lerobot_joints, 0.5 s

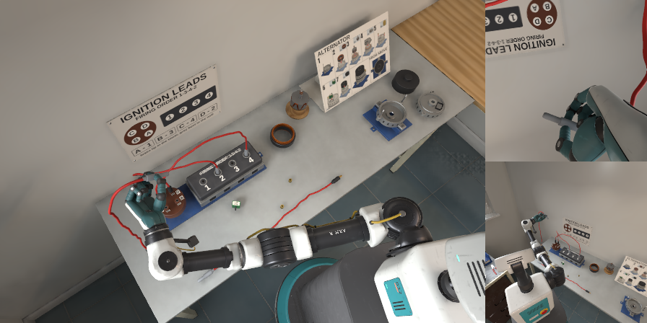R joints 74 0 36 -96 -79 -61, 615 -393 591, -32 -79 52, 69 -57 -44, 0, tips 18 35 105, 20 56 107, 6 45 63, -10 43 56, -22 42 51. Torso joints 450. Base. Camera 461 -12 1374, -8 -42 -90, -98 19 -1
{"j1.pos": 73.8, "j2.pos": -0.2, "j3.pos": 35.6, "j4.pos": -95.5, "j5.pos": -78.5, "j6.pos": -60.5, "grip.pos": 0, "thumb_x.pos": 18.3, "thumb_y.pos": 35.4, "thumb_z.pos": 105.3, "index_x.pos": 19.5, "index_y.pos": 55.7, "index_z.pos": 106.7, "middle_x.pos": 6.3, "middle_y.pos": 44.9, "middle_z.pos": 62.7, "ring_x.pos": -10.2, "ring_y.pos": 43.2, "ring_z.pos": 55.7, "little_x.pos": -21.9, "little_y.pos": 41.8, "little_z.pos": 50.6, "t1.pos": 450.0, "forward.pos": 0.0, "left.pos": 0.0, "turn_left.pos": 0.0}

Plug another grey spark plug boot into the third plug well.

{"j1.pos": 73.8, "j2.pos": -0.2, "j3.pos": 35.6, "j4.pos": -95.5, "j5.pos": -78.5, "j6.pos": -60.4, "grip.pos": 0, "thumb_x.pos": 22.1, "thumb_y.pos": 50.6, "thumb_z.pos": 97.2, "index_x.pos": 21.8, "index_y.pos": 40.8, "index_z.pos": 96.7, "middle_x.pos": 6.3, "middle_y.pos": 44.9, "middle_z.pos": 62.6, "ring_x.pos": -10.6, "ring_y.pos": 42.8, "ring_z.pos": 55.3, "little_x.pos": -21.5, "little_y.pos": 41.7, "little_z.pos": 50.5, "t1.pos": 450.0, "forward.pos": -0.2, "left.pos": 0.0, "turn_left.pos": 0.0}
